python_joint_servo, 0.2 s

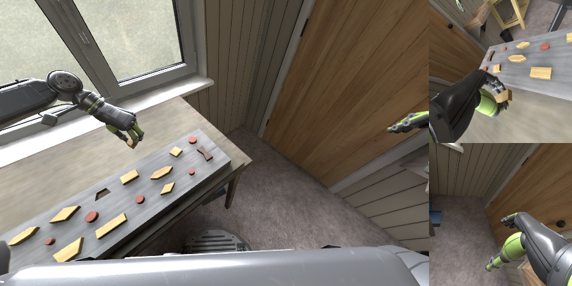R joints 114 113 -75 126 -89 91 -159, 279 -470 250, 1 0 -100, 99 -16 1, 96, tips 15 -12 123, 21 106 124, 4 106 125, -13 107 122, -28 104 102. L joints 103 63 -108 89 132 -75 -81, 443 284 115, 1 0 -100, 16 99 0, 19, tips 15 -27 124, 24 -61 126, 5 -62 125, -10 -41 57, -22 -41 52. Torso joints 333. Base. Head -2 51. Camera 96 -4 515, 63 -3 -78, -4 -100 0
right.servo_j([1.991, 1.977, -1.310, 2.205, -1.562, 1.581, -2.770])
right.gripper.move(0.096)
right.move_thumb(0.015, -0.012, 0.123)
right.move_index(0.021, 0.106, 0.124)
right.move_middle(0.004, 0.106, 0.125)
right.move_ring(-0.013, 0.107, 0.122)
right.move_little(-0.028, 0.104, 0.102)
left.servo_j([1.791, 1.092, -1.877, 1.554, 2.310, -1.309, -1.412])
left.gripper.move(0.019)
left.move_thumb(0.015, -0.027, 0.124)
left.move_index(0.024, -0.061, 0.126)
left.move_middle(0.005, -0.062, 0.125)
left.move_ring(-0.010, -0.041, 0.057)
left.move_little(-0.022, -0.041, 0.052)
torso.move(0.333)
base.move(0.000, 0.000, 0.000)
head.move(-0.041, 0.893)

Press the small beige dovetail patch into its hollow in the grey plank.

left.servo_j([1.779, 1.200, -1.848, 1.671, 2.285, -1.488, -1.609])
left.gripper.move(0.005)
left.move_thumb(0.019, -0.061, 0.110)
left.move_index(0.020, -0.041, 0.118)
left.move_middle(0.005, -0.046, 0.117)
left.move_ring(-0.011, -0.042, 0.056)
left.move_little(-0.022, -0.042, 0.051)
